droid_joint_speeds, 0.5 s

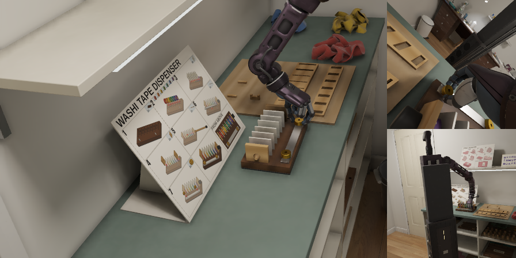R joints -7 58 -38 49 -76 71 11, 123 -448 47, 3 2 -100, -62 78 0, 19, tips 12 24 104, 20 55 105, 5 55 105, -8 33 49, -18 33 45. Torso joints 928. Base. Camera 847 486 785, -33 -78 -53, -87 47 -14

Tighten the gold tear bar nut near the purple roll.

[-0.77, -0.13, 0.79, 0.10, 1.05, -0.58, 0.86, 0.95, 0.000, 0.000, 0.000, 0.000, 0.000, 0.000, 0.000, 0.000, 0.000, 0.000, 0.001, -0.002, 0.000, 0.001, -0.002, 0.001, 0.000, 0.000, 0.000]
